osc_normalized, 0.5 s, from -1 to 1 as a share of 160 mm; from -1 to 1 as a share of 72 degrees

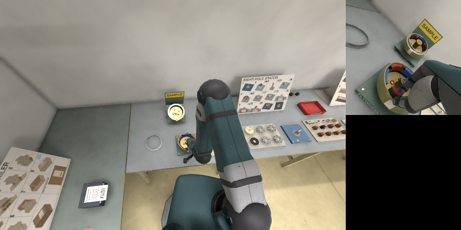R 373 171 883, 5 3 -100, 90 43 6, 0, tips 16 37 124, 16 57 126, 7 45 63. Base. Head 14 55. Camera 10 190 1758, 56 14 -82, 24 -97 0

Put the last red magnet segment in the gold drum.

[0.000, 0.000, 0.000, 0.000, 0.000, 0.000, 0.87, 0.000, -0.041, 0.004, -0.002, 0.040, 0.003, 0.000, -0.007, 0.025, 0.000, 0.000, 0.000, 0.000, 0.000]
